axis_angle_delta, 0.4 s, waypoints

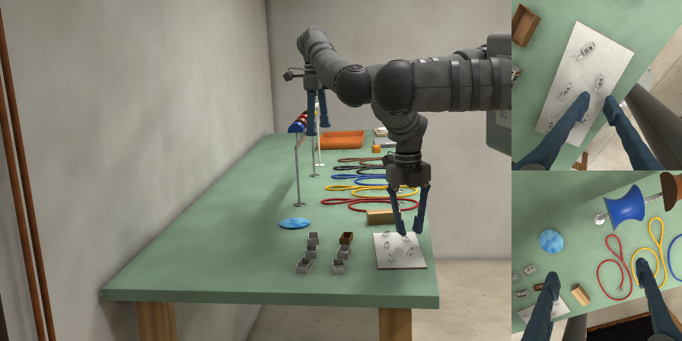R 455 -518 252, 0 0 -100, -44 -90 0, 124. L 300 -131 49, 0 0 -100, -99 -11 0, 24. Camera 713 1288 562, -3 -97 -23, -100 5 -8

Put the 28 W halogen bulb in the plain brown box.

left position: 0.0 0.0 -3.0; rotation: -0.02 0.10 -1.00 0.5
